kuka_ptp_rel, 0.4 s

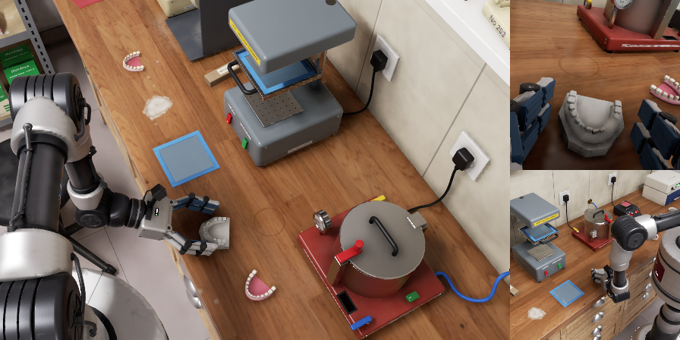R joints -24 86 102 -86 67 8, 416 -84 36, 27 -89 -38, -96 -29 0, 91. Torso joints 300. Camera -80 -309 1166, 51 13 -85, 29 -96 3

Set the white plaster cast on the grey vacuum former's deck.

PTP_REL {A1 0.31, A2 0.53, A3 -0.57, A4 -0.29, A5 0.07, A6 -0.05}
